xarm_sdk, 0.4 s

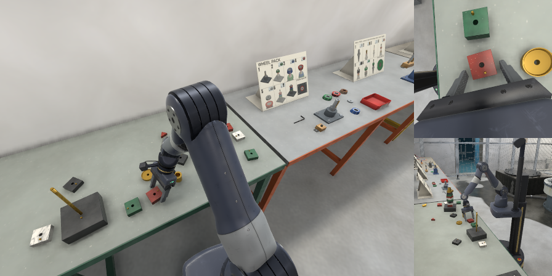R 431 236 21, -20 41 -89, 90 43 -1, 75. Base. Camera 20 134 705, 69 -18 -70, -25 -97 0
arm.set_servo_cartesian([431.4, 235.8, 21.2, -179.6, -27.0, 115.3])
arm.set_gripper_position(580)
base.move(0.0, 0.0, 0.0)

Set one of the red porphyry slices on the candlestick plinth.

arm.set_servo_cartesian([431.1, 236.9, 17.5, -180.0, -26.6, 115.4])
arm.set_gripper_position(270)
base.move(0.1, -0.2, 0.0)
